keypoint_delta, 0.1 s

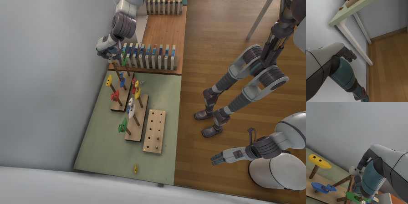R -278 616 601, -4 99 14, -98 -6 19, 7, tips 24 37 133, 27 74 135, 9 55 79. L 352 975 122, 0 100 0, 96 0 28, 119, tips 21 14 152, 30 -130 154, 6 -130 154. Base. Camera 1627, -7 89 46, 100 8 0

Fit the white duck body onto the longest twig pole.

R498507500495499501510501499t501507497i501492497m500500500 L500500500t500500500i500500500m500500500 B500500500
